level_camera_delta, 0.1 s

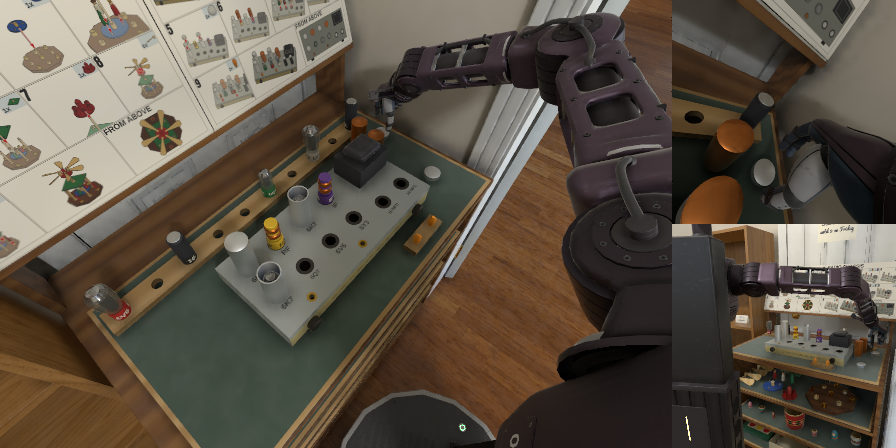R 113 540 675, 0 100 -1, -21 1 98, 50, tips 13 8 104, 20 71 105, 5 70 105, -8 34 55, -18 33 50. Base. Camera 614, -1 83 56, 100 1 0

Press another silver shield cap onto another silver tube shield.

R502520508501504499501t500499500i500501500m499500500r500500499l500500500 B500500500
